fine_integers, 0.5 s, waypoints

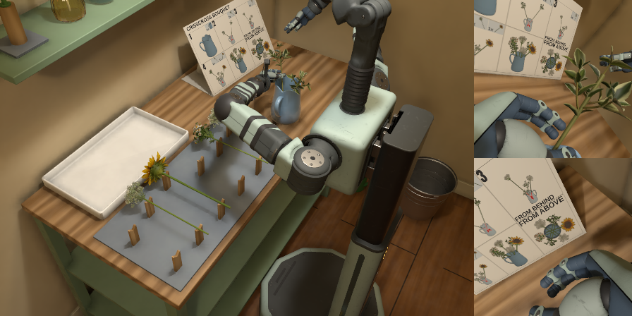R 523 -542 225, 28 87 -41, 50 -49 -71, 20, tips 12 23 105, 20 56 105, 5 55 106, -9 34 56. L 431 -314 172, -49 -85 -20, -84 40 36, 19, tips 12 -24 104, 20 -55 105, 5 -55 105, -8 -34 55. Base. Camera -211 990 1184, 38 -59 -71, -84 -54 0
52294,-54151,22527,-20145,-3705,-6223,2014,1245,2282,10466,2028,5576,10494,543,5535,10554,-860,3355,5551,43116,-31412,17193,11710,-13626,4805,1904,1246,-2351,10433,2020,-5486,10486,539,-5544,10510,-796,-3411,5521,0,0,0

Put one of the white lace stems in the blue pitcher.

52299,-54115,22520,-20152,-3706,-6225,2053,1251,2255,10442,2032,5582,10492,542,5580,10568,-860,3358,5499,48080,-19743,19603,14361,-11744,3888,1907,1242,-2365,10433,2019,-5411,10487,537,-5552,10508,-795,-3411,5532,-17,-2,1
